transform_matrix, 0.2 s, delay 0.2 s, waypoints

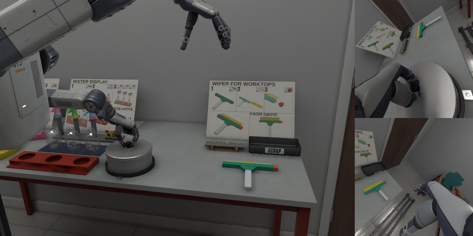R 582 114 508, 0 0 -100, 100 0 0, 96, tips 15 -12 123, 21 106 124, 4 106 125, -13 107 122, -28 104 102. L 301 382 99, 2 3 -100, -98 -20 -3, 16, tips 15 -31 124, 24 -62 126, 6 -63 125, -10 -43 56, -22 -42 51. Base. Camera 467 -726 583, 3 94 -33, 100 -5 -4
right matrix: 0.000 1.000 0.000 0.582 1.000 0.000 -0.001 0.114 -0.001 0.000 -1.000 0.508; gripper: 0.096; thumb: 0.015 -0.012 0.123; index: 0.021 0.106 0.124; middle: 0.004 0.106 0.125; ring: -0.013 0.107 0.122; little: -0.028 0.104 0.102
left matrix: 0.203 -0.979 0.022 0.301 -0.979 -0.203 0.035 0.382 -0.029 -0.029 -0.999 0.099; gripper: 0.016; thumb: 0.015 -0.031 0.124; index: 0.024 -0.062 0.126; middle: 0.006 -0.063 0.125; ring: -0.010 -0.043 0.056; little: -0.022 -0.042 0.051
base: 0.000 0.000 0.000

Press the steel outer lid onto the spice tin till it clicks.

right matrix: 0.000 1.000 0.000 0.581 1.000 0.000 -0.001 0.113 -0.001 0.000 -1.000 0.508
left matrix: 0.203 -0.979 0.013 0.302 -0.979 -0.202 0.025 0.382 -0.022 -0.017 -1.000 0.118; gripper: 0.032; thumb: 0.015 -0.019 0.124; index: 0.025 -0.074 0.125; middle: 0.006 -0.075 0.125; ring: -0.010 -0.041 0.058; little: -0.022 -0.042 0.052
base: -0.001 0.000 0.000
